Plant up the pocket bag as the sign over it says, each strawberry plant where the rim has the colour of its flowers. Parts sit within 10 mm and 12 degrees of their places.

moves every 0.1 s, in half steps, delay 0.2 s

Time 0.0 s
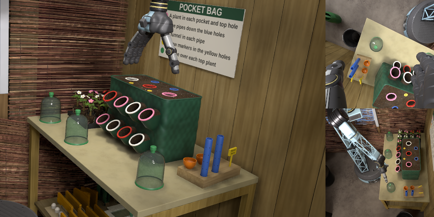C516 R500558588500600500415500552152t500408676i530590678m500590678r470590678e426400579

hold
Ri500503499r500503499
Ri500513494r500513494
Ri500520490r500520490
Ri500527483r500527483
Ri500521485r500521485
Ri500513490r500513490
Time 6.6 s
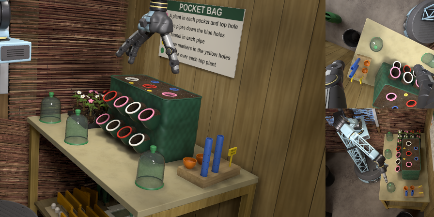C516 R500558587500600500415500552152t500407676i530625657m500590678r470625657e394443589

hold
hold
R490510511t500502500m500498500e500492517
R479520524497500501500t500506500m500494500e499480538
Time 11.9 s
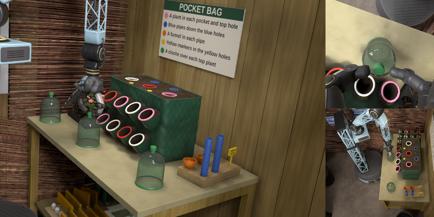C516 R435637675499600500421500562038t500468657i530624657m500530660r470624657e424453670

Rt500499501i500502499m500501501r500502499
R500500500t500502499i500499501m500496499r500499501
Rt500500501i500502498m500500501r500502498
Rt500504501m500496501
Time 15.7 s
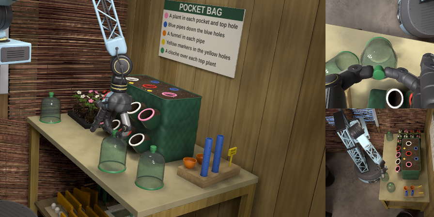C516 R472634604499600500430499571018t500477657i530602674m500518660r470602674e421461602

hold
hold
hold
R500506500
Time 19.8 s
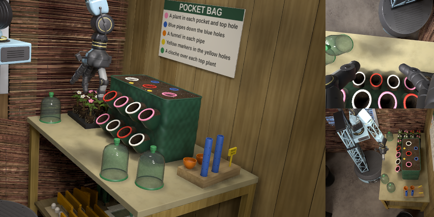C516 R439602647493600494436500577089t500443676i530624658m500555678r470624658e396429637

R425462599496504505500
R424462601498504506500
R424464601498504506500
R424464601498504506500
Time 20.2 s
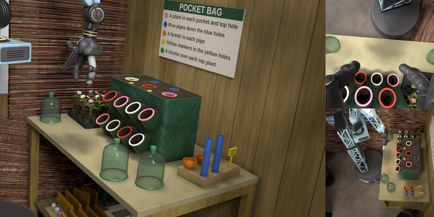C516 R424594667490599491437501578089t500443676i530624658m500555678r470624658e385422649

R422464600
R421464597501502504500
R418464594
R416464594
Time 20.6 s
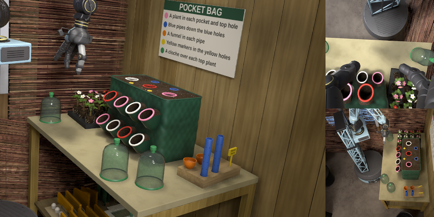C516 R409587687488599489439501580089t500443676i530624658m500555678r470624658e373418658

R420470584
R429478570
R447486554
R463492538
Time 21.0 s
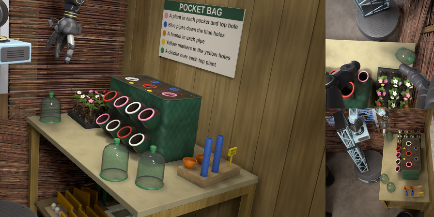C516 R392580706487598488440501580089t500443676i530624658m500555678r470624658e362415662

R478496522
R490500509
hold
hold
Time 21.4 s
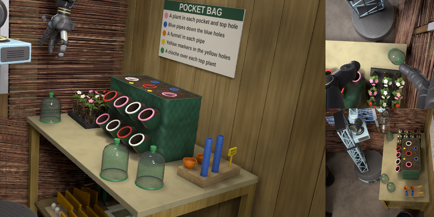C516 R384578714487598489440501580089t500443676i530624658m500555678r470624658e359415664

hold
R501508509497500497500t500503500m500496500
R502518518492502493500t500506500m500493500
R505530534485506488500t500510497m500490497e556522545
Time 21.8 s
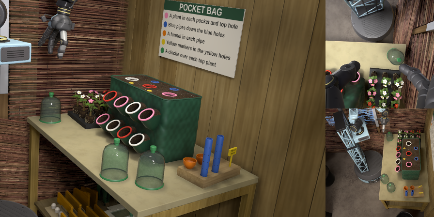C516 R383578714486598489440500580089t500443676i530624658m500555678r470624658e360415664

R506540544483508483500t500511492m500489492e572532561
R505548553482508479500t500511488m500489487e577540576
R505552557485506476500t500511485m500490486e571548587
R504556561487506472500t500511488m500491490e567554593
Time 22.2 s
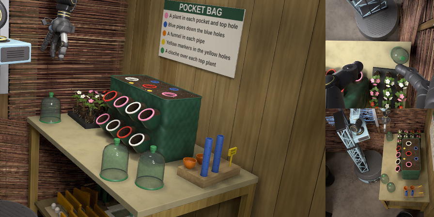C516 R385583720493598481443512581068t500452673i530624658m500544674r470624658e370419672

R505562563494506470500t500508493m500491495e559560597
R506566568501506466500t500505497m500490499e550564598
R507564566509506467500t500503500m500495500e542564587
R505562563516504467500t500503501m500495500e528558578
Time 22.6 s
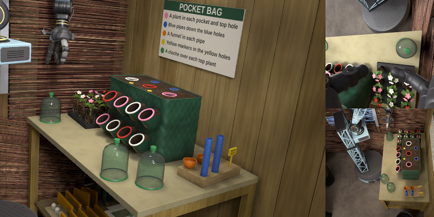C516 R386593730507596471450528582044t500465659i530624658m500533661r470624658e384430691

R507560558524504468500t500505502e499544574
R507556553530504470500t500504500m500498499e472530573
R504550550533504473500t500504499i500497502m500497498r500497502e460526571
R503546546534504476500t500501500i500501499m500499500r500501499e462526565
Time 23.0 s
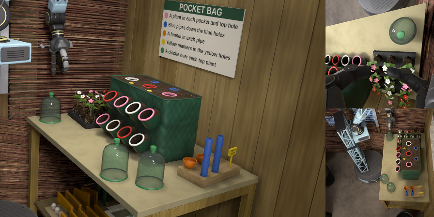C516 R389608745529593478462532587030t500470658i530624658m500524660r470624658e391442708

R505544540535504478500t500499500i500502498m500499500r500502498e479536558
R504542535535504478500t500500501m500501501e500546553
R505538534534504480500t500501500i500504496r500504496e512552551
R505534529531502485500i500504496r500504496
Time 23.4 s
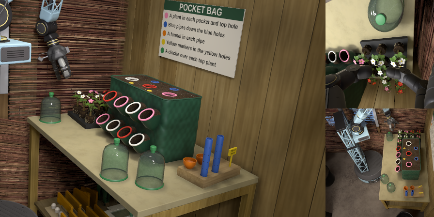C516 R390618755545589497470518594026t500473658i530621660m500523659r470621660e385449722

R503524522523502489500
R502512511513502494500t500501500i500505496r500505496
R502504505
R502500501503500499500i500503497r500503497
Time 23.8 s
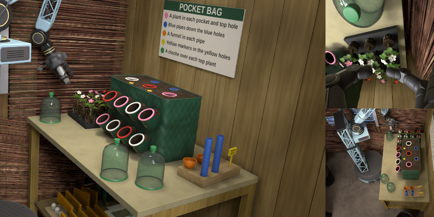C516 R391625762554583513474502596026t500473658i530621660m500523660r470621660e387459731

Ri500502498
Ri500503497
R500506500
R500518500i500504496
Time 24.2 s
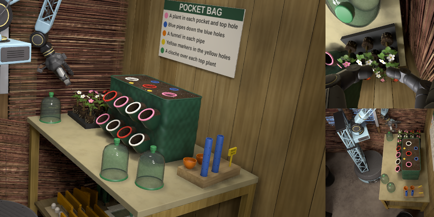C516 R391625762556582515474500597026t500474658i530622659m500523660r470625657e388460732

R498538499
R498562499i500503497
R498580499i500505496
R499588502
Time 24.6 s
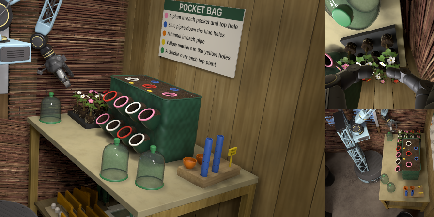C516 R391629762556582515475499597026t500474658i530623658m500523660r470625656e389464734

R502584507500498500500i500503497
R505574515i500505496
R515560529
R530542542i500506495
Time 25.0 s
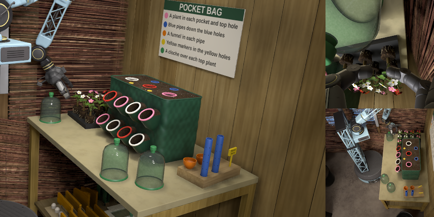C516 R392645762556582515475500597026t500474658i530623659m500523660r470625656e393481744

R537526547i500506495
R537512540t500502499i500504497m500497499r500497503
R531504528t500503499i500498501m500495498r500493506
R527502520t500504499i500494504m500495498r500493506
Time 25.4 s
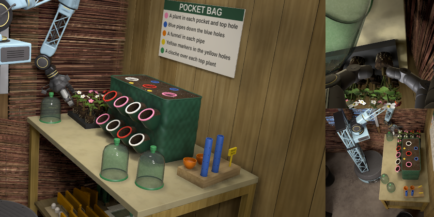C516 R397655769556582515474500597026t500474658i530617663m500523660r470625656e395490747

R519500511i500492505m500496499r500492506
R511500504t500503499i500492505m500497499r500492506
Rt500503499i500492505m500497499r500492506
Rt500501501i500516488m500502502r500510492
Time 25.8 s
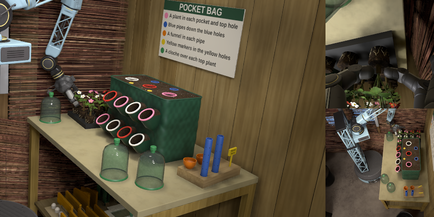C516 R402656773556582515474500597018t500477657i530611667m500518658r470618663e397490746

Rt500503501m500499502r500512490
Rt500504501m500498502
Rt500505501m500496501
Rt500504500m500496500
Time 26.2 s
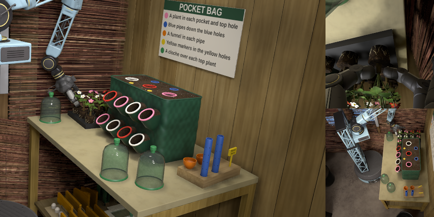C516 R403656773556582515474500597015t500479657i530617663m500517659r470621660e397490746

Rt500499500m500499500
Rt500500499i500504497m500497498r500498502
Rt500502498i500496503m500495497r500494505
Ri500492506r500493506
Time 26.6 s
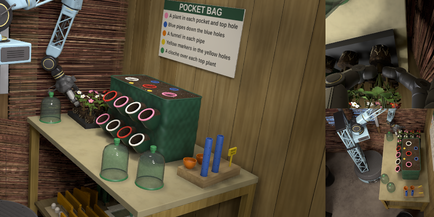C516 R403656773556582515474500597009t500483658i530619662m500515660r470624657e397490746

Rt500504499m500495498r500492506
Rt500502499i500492505m500497499r500492506
Rt500501500i500494504m500498500r500492506
Rm500498499r500493505
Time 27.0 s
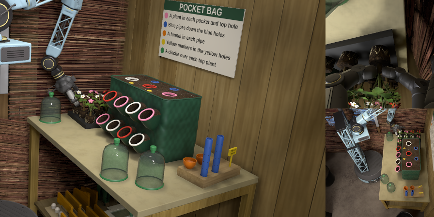C516 R403656773556582515474500597008t500483657i530613667m500514659r470617663e397490746

Ri500499500
R500492500i500502499r500499501
R500476500
R501454498
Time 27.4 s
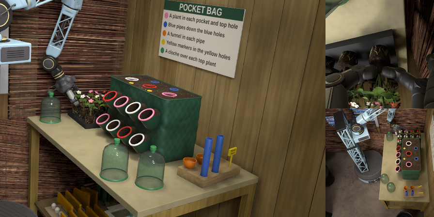C516 R403656773556582515474500597008t500483658i530607670m500514660r470609669e397490746

R504430499497500501500
R511412498496498505500i500501499r500501499
R523398500495498509500e495392428
R537392498492498512500t500502499i500499500m500496498r500499500e496386416
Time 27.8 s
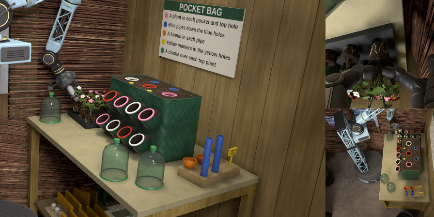C516 R403648773555582515474500596008t500483658i530610669m500514660r470610669e396481742

R546394497490498516500i500496502r500496502
R553400495490496518500t500503498i500493504m500495497r500493504
R560412487490496518500i500492505r500492505
R564422476490496518500i500492504m500494497r500492504e506434411
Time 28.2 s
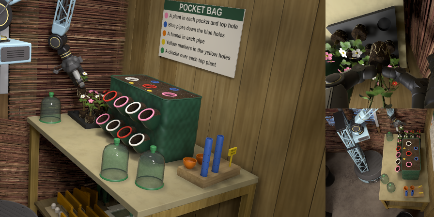C516 R408630772550586512472502596008t500483658i530609669m500514660r470609669e394459727

R564428468490498516500t500503499i500493504r500493504e517448409
R569430461493498514500i500495503r500495503
R572434458493496513500i500496502r500496502
R577434451495496509500
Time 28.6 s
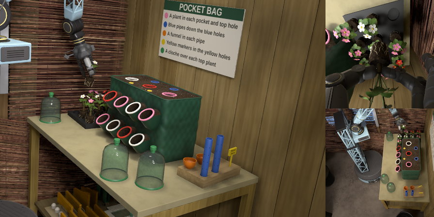C516 R421611768538592507468506595007t500483657i530599674m500513660r470599674e394444709

R578434447498496506500
R582432442501496503500
R587430439503494499500
R593434435505494493500
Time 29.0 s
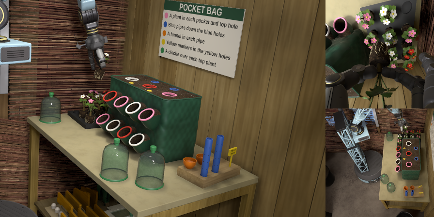C516 R436597758531595505465507594007t500483657i530595676m500513660r470595676e397437690

R595442429509494486500
R585456432512494485500
R571472442512496485500
R560488451510498484500
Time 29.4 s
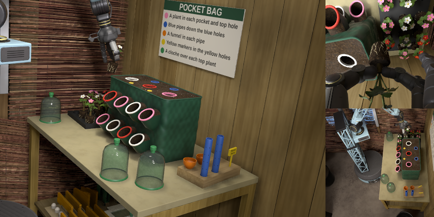C516 R454584744535593510462504592007t500483657i530595676m500513660r470595676e394430674

R553494457510498484500e481492506
R542496466507498487500
R531500471505498491500
R527504478505498491500
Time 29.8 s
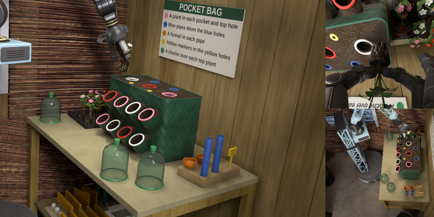C516 R467580734544588518460501591007t500483657i530595676m500513660r470595676e389427670

R527504478505498491500t500502499i500503499m500496498r500502499
R527504478505498491500t500501500i500507496m500498499r500507496
R524504479505498493500i500510495r500510495
R517502487504498495500i500510495r500510494
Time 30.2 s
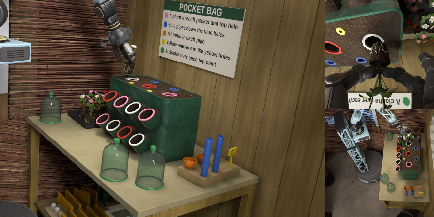C516 R473580729548585522458501591007t500483657i530595676m500513660r470595676e391427668

Ri500508496r500508496
R503500499501500498500
hold
Rt500502499i500501499m500496498
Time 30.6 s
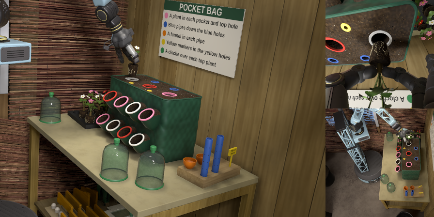C516 R477581725551582525457500590008t500483658i530608670m500514660r470606670e396429661

Rt500503499m500495498r500498501
R498504499501500498500t500503498i500498501r500496502
R498510499502500494500t500504498i500494503m500494497r500495503
R499518497502500494500i500493504r500493504
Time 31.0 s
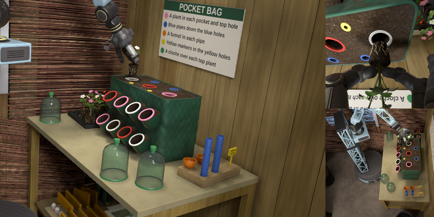C516 R477581725552582525457500590008t500483658i530609669m500514660r470608669e397429660

R500522500502500494500i500492504r500493504
R499524502501500496500i500492504r500494503
R499522502
R498516499i500496502r500497501
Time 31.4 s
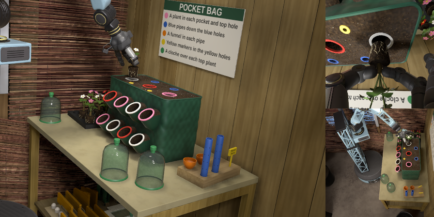C516 R477584725555580525457501591007t500483658i530602673m500514660r470601674e402432656

R498508499i500497501r500497501
Rt500503499i500499500m500495498
Rt500502499i500504498m500497498r500504498
Ri500509496r500509496
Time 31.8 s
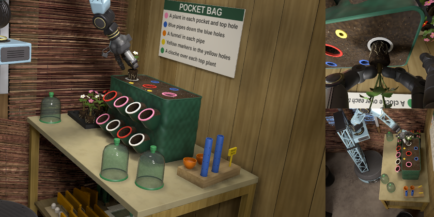C516 R477588726555579526458501591007t500483658i530596676m500514660r470596676e406435655

R500508500i500511495r500510495
R500522500i500509495r500508495
R500538500
R500548500t500501500i500503498r500504498
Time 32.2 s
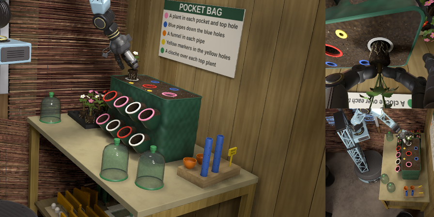C516 R477588725556579526458501591007t500483658i530603672m500514660r470603672e407435655

R500546500i500501500m500498499r500501500
R500536500t500500499i500498502m500500501r500497502
R500520500t500499500i500497502m500501500
hold
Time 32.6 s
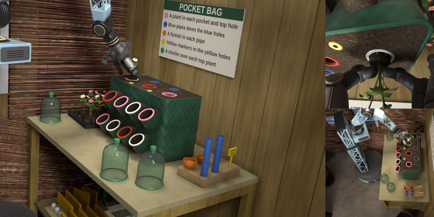C516 R477597725555579525458501591008t500483658i530609669m500514660r470609669e415442654

R497502501t500499500m500501499
Rt500498500m500502500
Rt500494500i500503498m500506500r500502499
Rt500492500i500510493m500508500r500510493
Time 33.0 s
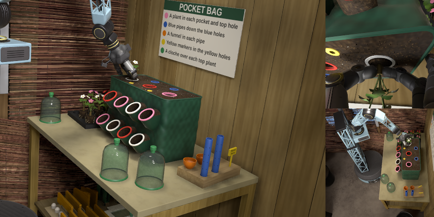C516 R477599725556579526458501591010t500482658i530606671m500516660r470605671e418444654

Rt500494500i500514490m500506500r500514490
Ri500513490r500514490
Ri500509493r500510493
Ri500505495r500505496
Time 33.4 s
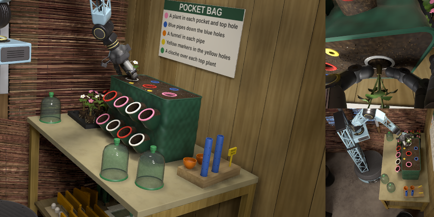C516 R477599726555579526458501591024t500476658i530614665m500523660r470614665e418444654

Ri500503497r500502498
R495500496
R482498491r500502498
R467494484r500503497
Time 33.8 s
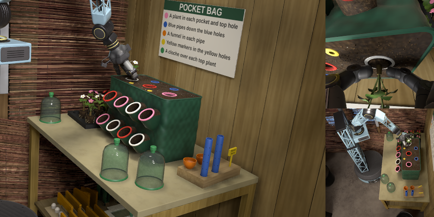C516 R477599726555579526458501591026t500474658i530623658m500523660r470623659e418444654

R455488478
R447482475
R447476483
R446476498501504503500
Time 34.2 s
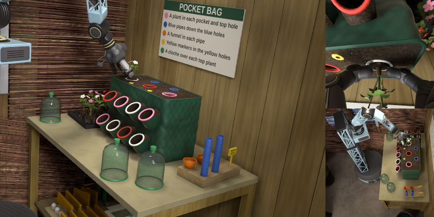C516 R471598723555579526458501591026t500474658i530624657m500523660r470622659e416442652

R434484525499510508500
R420498548498514512500
R410514568497516514500
R412526575497518514500r500504496
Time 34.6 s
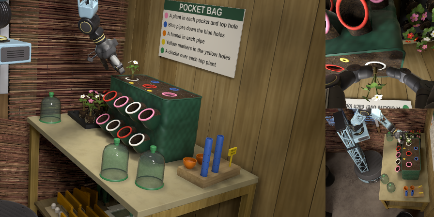C516 R459594722555580524460499592026t500474658i530624657m500523660r470622659e409436653

R416536581497518514500
R420544584497518514500
R423550587497518514500
R425554586497518514500
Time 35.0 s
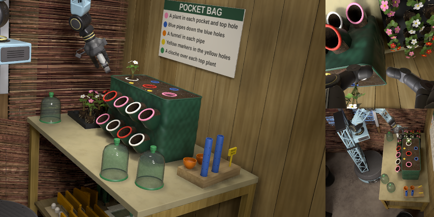C516 R442599737550585517472497596026t500474658i530624657m500523660r470622659e407438670

R426556589497518514500
R427558587498520512500
R427558587496520511500e520572594
R430556584496518511500e516574588
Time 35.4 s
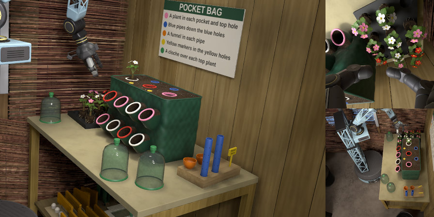C516 R428608752544589510484497599026t500474658i530624657m500523660r470622659e412449690

R439550576497516509500e509568577
R450542563499512508500e501556564
R463530544500508506500e500540542
R477518528501506504500e501526528
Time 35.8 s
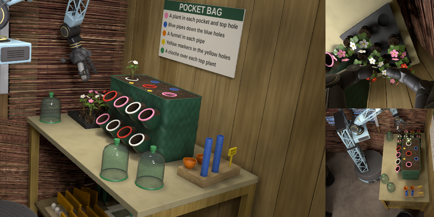C516 R413621772537593501499500600026t500474658i530624657m500523660r470622659e415463709

R490508511e502512511
R496502505i500500501e501504504
Re500502500
Ri500503498
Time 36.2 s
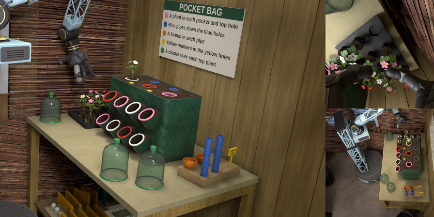C516 R407626778534594498505500600026t500474658i530622659m500523660r470622659e415469716

R499500502i500505496
R499512502i500503497
R497528501i500507494
R497554501498498499500i500505495
